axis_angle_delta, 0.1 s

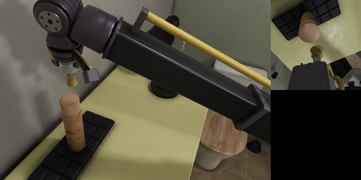R 470 919 1411, 19 -2 -98, 62 -78 13, 40. Camera 43 913 1737, 72 -27 -63, -29 -95 7

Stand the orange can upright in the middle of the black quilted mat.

position: -0.7 -1.7 2.7; rotation: -0.96 -0.09 -0.25 0.1
